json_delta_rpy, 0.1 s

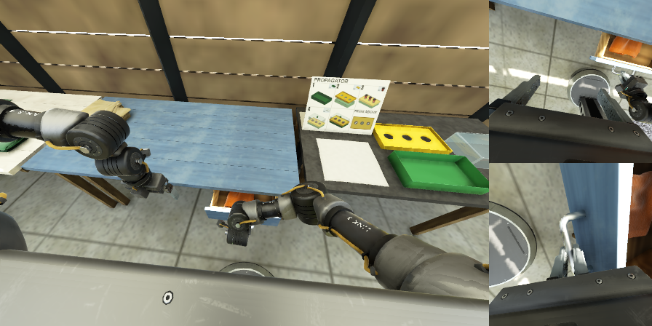R 363 40 707, 41 -1 -91, 91 -2 41, 12. L 362 326 993, 9 0 -100, -4 -100 0, 110. Base. Head 5 52. Camera 123 6 1511, 61 5 -79, 9 -100 0

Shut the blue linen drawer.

{"right": {"position": {"x": 7.3, "y": -0.3, "z": 0.0}, "rotation": {"roll": 0.0, "pitch": -0.8, "yaw": 0.0}, "grip": 0.00}}
